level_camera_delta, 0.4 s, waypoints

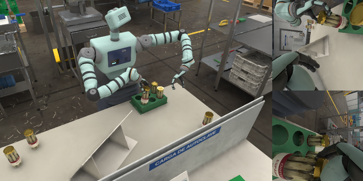R 72 910 1186, 43 85 -31, 41 12 91, 48, tips 13 9 105, 18 70 105, 3 69 105. L 296 855 1149, 13 82 -56, 93 10 36, 64, tips 12 -1 104, 18 -78 106, 3 -78 105. Base. Camera 1088, 0 61 79, 100 0 0

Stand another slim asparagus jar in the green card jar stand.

R498503499500500500485t501528494i499482497m500489498 L500500500500500500501t500501500i500500500m500499500 B500500500
